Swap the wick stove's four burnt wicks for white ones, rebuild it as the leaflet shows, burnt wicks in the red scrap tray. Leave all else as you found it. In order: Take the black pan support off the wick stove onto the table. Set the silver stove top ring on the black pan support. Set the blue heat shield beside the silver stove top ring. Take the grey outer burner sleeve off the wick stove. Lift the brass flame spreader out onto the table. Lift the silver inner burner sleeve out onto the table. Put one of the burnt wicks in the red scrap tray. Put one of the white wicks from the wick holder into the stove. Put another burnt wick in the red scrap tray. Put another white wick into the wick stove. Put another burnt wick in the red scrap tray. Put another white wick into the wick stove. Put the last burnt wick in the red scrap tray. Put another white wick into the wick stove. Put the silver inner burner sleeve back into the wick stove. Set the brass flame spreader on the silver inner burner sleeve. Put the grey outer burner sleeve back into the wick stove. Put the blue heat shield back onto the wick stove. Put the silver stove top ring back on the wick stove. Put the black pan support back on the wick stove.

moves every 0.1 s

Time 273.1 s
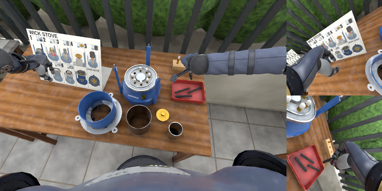C560 R563636365541590515468499595000t515537624i516559625m507545563r490542556l478542551e616555303 L405619346500600500508500400012t515472624i515434625m506456574r490460566l479461560e368557252 E495560

R530536495502499492500e505515493
R516534498502498493500e497516500
R505527499501499495500e493514504
R500514500e494508504
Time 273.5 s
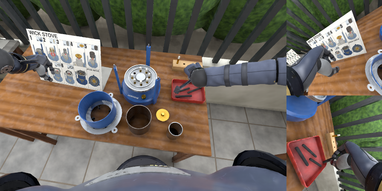C560 R571649363550585517466501594000t515537624i516559625m507545563r490542556l478542551e615561302 L404619346500600499508499400012t515472624i515434625m506456574r490460566l479461560e367557252 E495560

R499504499
hold
R500500499
hold
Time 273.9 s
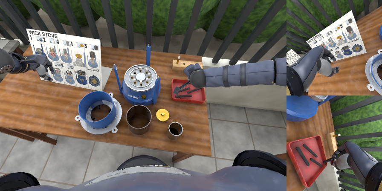C560 R571650363550585517467501594000t515537624i516559625m507545563r490542556l478542551e615562303 L405619346500600500508500400012t515472624i515434625m506456574r490460566l479461560e367557252 E495560

hold
R500500500501499500500
R500500500
R500500500500500500500
hold
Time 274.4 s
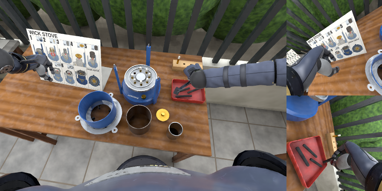C560 R571651363550585518466500594000t515537624i516559625m507545563r490542556l478542551e615562303 L405619346500600500508500400012t515472624i515434625m506456574r490460566l479461560e367557252 E495560

hold
R501509500
R501519501
R500526501
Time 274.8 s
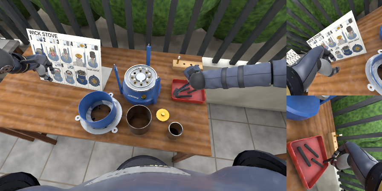C560 R572654364550585518466500594000t515537624i516559625m507545563r490542556l478542551e614564303 L405619346500600500508500400012t515472624i515434625m506456574r490460566l479461560e368557252 E495560

R497526500
R490524497e486514507
R483520494
R482520493
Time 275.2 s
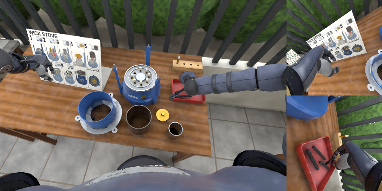C560 R568664363550585518466500594000t515537624i516559625m507545563r490542556l478542551e608571306 L404619346500600500508500400012t515472624i515434625m506456574r490460566l479461560e367557252 E495560

R485522494
R490520496
R494515497t501508498i501492498r500501500
R497508499t500503499i500497499r500501500
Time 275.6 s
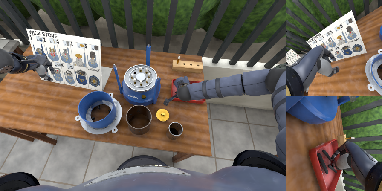C560 R563673361550585518466500594000t515537624i516559625m507545563r490542556l478542551e603577307 L405619346500600500508499400012t515472624i515434625m506456574r490460566l479461560e368557252 E495560

R499503500t500499500i500501500r500499500
Rt500498500i500502500r500499500
Rt500497500i500503500
Rt500496500i500504500
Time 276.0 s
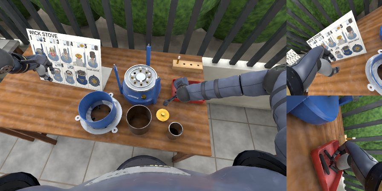C560 R563674361550585518466500594003t515535624i516561625m507545563r490542556l478542551e603578307 L405619346500600500508500400012t515472624i515434625m506456574r490460566l479461560e368557252 E495560

Rt500493500i499505500m500498503r500499502l500498504
R500500500i499502500m500498505r500499506l500499503
Ri499501500m500499508l501498506
Rr500499504l500499502
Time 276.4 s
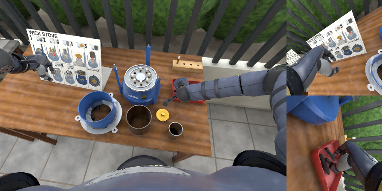C560 R563674361550585518466500594011t515529624i515566625m507543568r490541561l478541554e603578307 L405619346500600500508500400012t515472624i515434625m506456574r490460566l479461560e368557252 E495560

Rm500500504r500500502l501498503
Rm499500502r500500502l501499503
Rm499500502r500500502l501500504
R500491500m500500502r500500502l500500502e503492502
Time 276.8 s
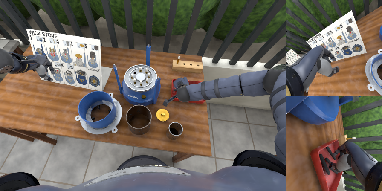C560 R563674361550585518466500594011t515528624i515566625m506543572r490541563l479539558e603578307 L405619346500600500508500400012t515472624i515434625m506456574r490460566l479461560e367557252 E495560

R500478500r500500502l500500501e507485502
R501465503499502503500m500501502r500500502e514476500
R500456508498503507500
R500457522498505510500
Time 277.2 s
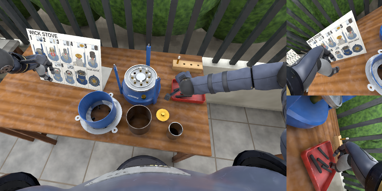C560 R563660362546587516468499595012t515528624i515566625m506543574r490540566l479539559e608569307 L405619346500600500508500400012t515472624i515434625m506456574r490460566l479461560e368557252 E495560

R500464536497506513500
R500472546497506514500e500481505
R500479552497507514500
R500485554496507515500
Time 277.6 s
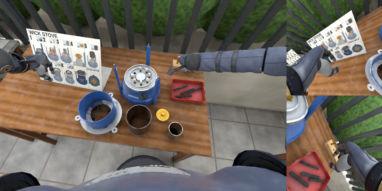C560 R562648380530595508477498597012t515528624i515566625m506544574r490540566l479539559e608561309 L405619346500600500508500400012t515472624i515434625m506456574r490460566l479461560e367557252 E495560

R500489555497507515500
R500493555497507515500
R500497554497507514500e464507519
R500504543499505512500e467511514
